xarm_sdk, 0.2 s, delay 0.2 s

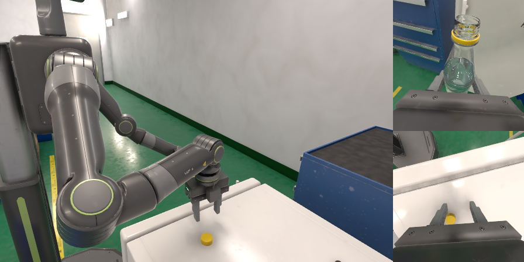R 362 -443 896, 10 6 -99, 99 -8 9, 54. L 576 -85 710, 29 -80 -53, -94 -34 0, 60. Camera 54 -886 1342, 48 81 -35, 87 -50 4
right.set_servo_cartesian([362.4, -442.6, 896.3, 174.7, -3.9, 85.8])
right.set_gripper_position(416)
left.set_servo_cartesian([576.4, -85.5, 710.1, -179.7, -58.2, -70.4])
left.set_gripper_position(463)

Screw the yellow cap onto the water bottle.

right.set_servo_cartesian([335.5, -492.5, 894.8, 179.7, 0.0, 93.5])
left.set_servo_cartesian([576.7, -85.3, 710.8, -179.7, -58.3, -70.3])
left.set_gripper_position(432)
